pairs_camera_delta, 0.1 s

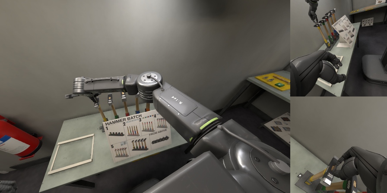R -310 19 604, -1 70 71, -27 -69 67, 7, tips 13 25 104, 13 51 106, 5 38 53, -8 36 47, -18 35 43. L -522 384 360, 31 82 48, -50 57 -65, 23, tips 13 -21 105, 20 -58 105, 5 -57 105, -8 -34 55, -18 -33 49. Base. Head -25 44. Camera 764, 0 -72 -70

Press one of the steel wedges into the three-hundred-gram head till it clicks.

R: position x=+36 y=-26 z=-8 rotation rx=+0.3 ry=-3.4 rz=-1.3 grip=+8 thumb thumb_x=+0 thumb_y=-5 thumb_z=+0 index index_x=-1 index_y=+7 index_z=+0 middle middle_x=+0 middle_y=-1 middle_z=+3 ring ring_x=+0 ring_y=+0 ring_z=+2 little little_x=+1 little_y=-2 little_z=+2 | L: position x=+0 y=+0 z=+0 rotation rx=+0.0 ry=+0.0 rz=+0.0 grip=+1 thumb thumb_x=+0 thumb_y=+0 thumb_z=+0 index index_x=+0 index_y=+0 index_z=+0 middle middle_x=+0 middle_y=+1 middle_z=+0 ring ring_x=+0 ring_y=+0 ring_z=+0 little little_x=+0 little_y=+0 little_z=+0 | base forward=+0 left=+0 turn_left=+0.0
